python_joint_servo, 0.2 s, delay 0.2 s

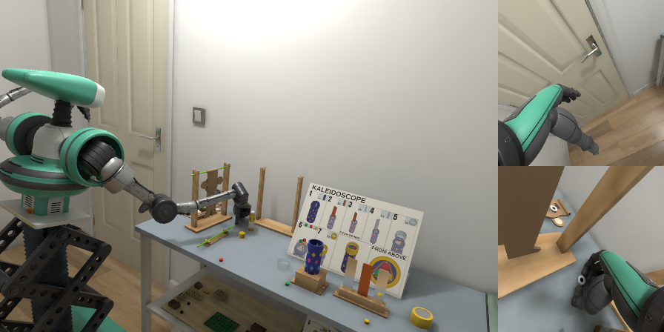R joints 46 20 19 60 33 -78 -55, 622 -420 -1, 1 -1 -100, 89 46 0, 13, tips 17 27 106, 17 67 108, 6 44 75, -10 40 66, -21 39 60. L joints 77 110 -36 112 105 -80 9, 381 462 380, 0 0 -100, -100 0 0, 96, tips 15 12 123, 21 -106 124, 4 -106 125, -13 -107 122, -28 -104 102. Torso joints 208. Base. Camera -552 -1209 677, 81 52 -27, 56 -83 8
right.servo_j([0.805, 0.349, 0.336, 1.045, 0.581, -1.355, -0.953])
right.gripper.move(0.013)
right.move_thumb(0.017, 0.027, 0.106)
right.move_index(0.017, 0.067, 0.108)
right.move_middle(0.006, 0.044, 0.075)
right.move_ring(-0.010, 0.040, 0.066)
right.move_little(-0.021, 0.039, 0.060)
left.servo_j([1.352, 1.928, -0.631, 1.954, 1.834, -1.401, 0.162])
left.gripper.move(0.096)
left.move_thumb(0.015, 0.012, 0.123)
left.move_index(0.021, -0.106, 0.124)
left.move_middle(0.004, -0.106, 0.125)
left.move_ring(-0.013, -0.107, 0.122)
left.move_little(-0.028, -0.104, 0.102)
torso.move(0.208)
base.move(0.000, 0.000, 0.000)

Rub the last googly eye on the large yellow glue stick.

right.servo_j([0.806, 0.349, 0.336, 1.028, 0.582, -1.340, -0.961])
left.servo_j([1.351, 1.927, -0.630, 1.954, 1.833, -1.402, 0.163])
